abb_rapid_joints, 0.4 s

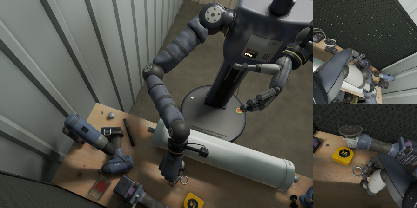R joints 59 35 -52 86 -137 72 -116, 679 -175 35, 7 34 -94, 95 -30 -4, 0, tips 18 36 106, 19 52 108, 7 44 67, -10 41 59, -22 40 53. L joints 102 20 -61 122 -129 85 -27, 456 -98 405, 30 -91 -30, -92 -35 15, 96, tips 15 12 123, 21 -106 124, 4 -106 125, -13 -107 122, -28 -104 102. Torso joints 675. Camera 815 -226 881, -44 -14 -89, -31 95 1
T_ROB_R: MoveAbsJ [59.0,34.6,-51.7,86.2,-137.5,71.7,-115.9], vmax, fine, tool0;
T_ROB_R: g_MoveTo 0.0;
T_ROB_R: Set_thumb [17.6,36.3,106.1];
T_ROB_R: Set_index [19.1,51.9,107.8];
T_ROB_R: Set_middle [6.6,43.8,66.8];
T_ROB_R: Set_ring [-10.3,41.4,58.6];
T_ROB_R: Set_little [-21.8,40.3,53.3];
T_ROB_L: MoveAbsJ [101.7,20.0,-61.5,121.7,-129.2,85.3,-27.2], vmax, fine, tool0;
T_ROB_L: g_MoveTo 96.0;
T_ROB_L: Set_thumb [15.0,12.0,123.1];
T_ROB_L: Set_index [21.1,-105.6,124.2];
T_ROB_L: Set_middle [4.0,-106.2,125.3];
T_ROB_L: Set_ring [-12.6,-106.9,121.5];
T_ROB_L: Set_little [-28.2,-104.4,102.2];
Set_torso [674.9];

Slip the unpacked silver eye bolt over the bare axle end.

T_ROB_R: MoveAbsJ [62.0,36.4,-47.6,87.3,-130.1,80.3,-110.2], vmax, fine, tool0;
T_ROB_R: Set_thumb [17.8,39.1,105.0];
T_ROB_R: Set_index [19.3,49.6,106.3];
T_ROB_R: Set_middle [6.5,43.7,67.6];
T_ROB_R: Set_ring [-10.5,41.6,58.4];
T_ROB_R: Set_little [-21.4,40.3,53.1];
